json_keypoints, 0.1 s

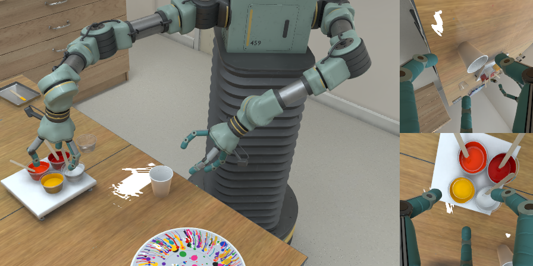R 475 -648 154, -7 -18 -98, -53 84 -12, 86, tips 0 -51 146, 44 25 147, -44 25 147. L 455 -258 121, 6 -70 -72, 95 -18 24, 99, tips 0 57 147, 50 -29 147, -50 -29 147. Camera 1423 -352 935, -80 8 -59, 7 100 5
{"right": {"points": [483.7, -626.2, 272.1, 503.1, -692.5, 160.7, 447.2, -603.9, 148.2], "thumb": [0.0, -50.8, 146.5], "index": [43.9, 25.3, 146.6], "middle": [-43.9, 25.4, 146.6]}, "left": {"points": [448.2, -174.2, 206.6, 511.4, -268.1, 135.2, 398.4, -247.3, 106.2], "thumb": [0.0, 57.3, 147.1], "index": [49.6, -28.7, 146.7], "middle": [-49.5, -28.8, 146.7]}}

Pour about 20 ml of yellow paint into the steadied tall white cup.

{"right": {"points": [483.8, -625.9, 272.2, 503.3, -692.3, 160.8, 447.2, -603.4, 148.3], "thumb": [0.0, -51.4, 146.5], "index": [44.2, 25.6, 146.6], "middle": [-44.2, 25.6, 146.6]}, "left": {"points": [441.3, -194.4, 192.4, 505.0, -291.0, 124.8, 397.2, -260.7, 84.7], "thumb": [0.0, 57.3, 147.0], "index": [49.9, -28.9, 146.3], "middle": [-49.9, -28.9, 146.3]}}
